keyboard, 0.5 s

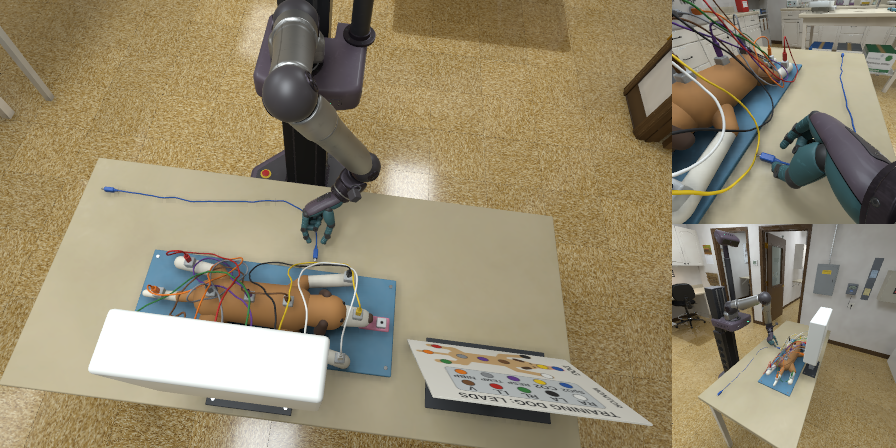R 4 1041 459, -3 79 -61, -100 0 4, 12, tips 15 28 124, 15 66 125, 7 43 74, -10 40 66, -22 40 59. Base. Camera 1079, 5 90 44, 100 -5 0

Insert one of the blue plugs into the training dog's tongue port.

> a1 f18 s15 x1
